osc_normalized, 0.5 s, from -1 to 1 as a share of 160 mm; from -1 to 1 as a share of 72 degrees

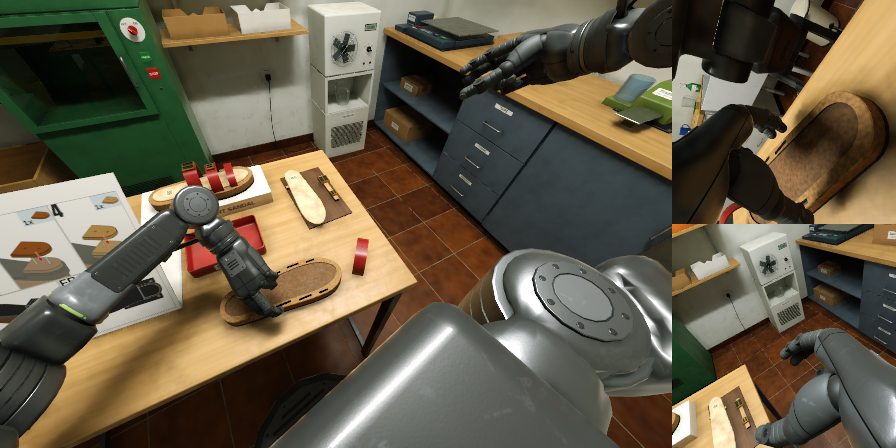R 289 -509 386, 64 43 -64, 53 -85 -4, 80, tips 15 0 125, 24 95 125, 6 96 125, -10 40 66, -21 39 59. L 339 -88 44, -9 -41 -91, 98 -21 -1, 92, tips 14 7 124, 24 -99 125, 6 -101 125, -10 -43 56, -22 -41 51. Base. Head -38 48. Camera 74 -52 552, 49 -40 -77, -61 -79 3

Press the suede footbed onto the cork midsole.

[0.330, 0.228, -0.328, -0.319, 0.039, 0.293, -0.70, 0.000, 0.000, 0.000, 0.000, 0.000, 0.000, 0.000, 0.000, 0.000, 0.000, 0.000, 0.000, 0.000, 0.000, 0.000, 0.333, 0.280, 0.398, 0.186, -0.140, 0.311, -0.99, 0.003, 0.013, -0.003, 0.000, -0.018, -0.003, 0.006, -0.013, 0.000, 0.001, 0.009, 0.035, -0.001, 0.007, 0.032, 0.000, 0.000, 0.000, 0.000, 0.000]
